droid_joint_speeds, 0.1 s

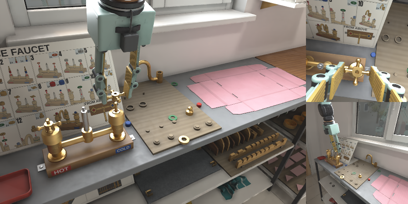R joints -41 40 119 -42 14 82, 611 438 977, 24 0 -97, 0 -100 0, 58. Torso joints 231. Camera 109 617 1303, 71 -42 -56, -48 -87 5

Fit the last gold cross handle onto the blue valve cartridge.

[0.00, 0.08, -0.01, -0.19, -0.05, 0.19, 0.71, 0.000]
